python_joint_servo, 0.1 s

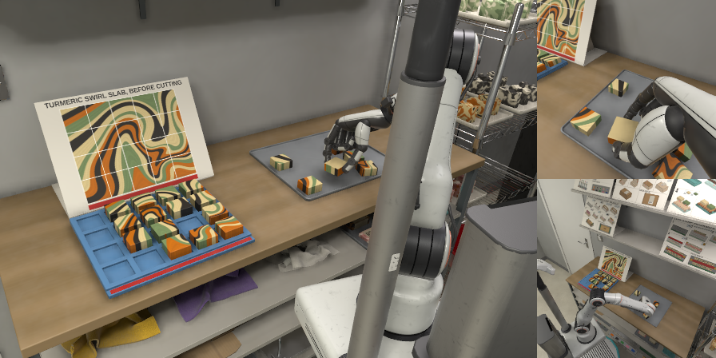R joints 32 20 105 29 78 -96, 558 -93 62, -21 42 -88, 91 42 -1, 27, tips 21 35 176, 21 103 178, 9 63 89, -14 60 80, -31 60 73. Torso joints 461. Base. Camera -507 507 724, 80 -29 -52, -32 -95 4
arm.servo_j([0.561, 0.354, 1.830, 0.500, 1.353, -1.673])
arm.gripper.move(0.027)
arm.move_thumb(0.021, 0.035, 0.176)
arm.move_index(0.021, 0.103, 0.178)
arm.move_middle(0.009, 0.063, 0.089)
arm.move_ring(-0.014, 0.060, 0.080)
arm.move_little(-0.031, 0.060, 0.073)
torso.move(0.461)
base.move(0.000, 0.000, 0.000)

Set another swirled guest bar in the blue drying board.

arm.servo_j([0.517, 0.233, 1.949, 0.603, 1.112, -1.540])
arm.gripper.move(0.012)
arm.move_thumb(0.022, 0.048, 0.174)
arm.move_index(0.023, 0.091, 0.175)
arm.move_middle(0.009, 0.063, 0.090)
arm.move_ring(-0.015, 0.060, 0.080)
arm.move_little(-0.030, 0.059, 0.072)
